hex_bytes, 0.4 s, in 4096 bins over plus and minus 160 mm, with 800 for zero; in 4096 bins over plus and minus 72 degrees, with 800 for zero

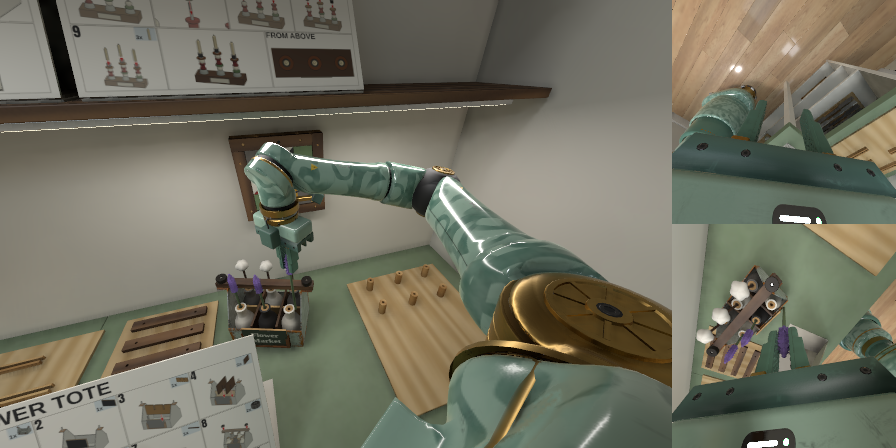R -101 356 373, 1 100 0, 84 -1 -55, 14. L -606 449 -270, -1 100 -1, -75 0 66, 48. Base. Head -45 34. Camera 1463, 0 56 83, 100 0 0

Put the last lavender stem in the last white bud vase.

84C6CC7FC8018067F0EA6800800800800800800909800800800800800
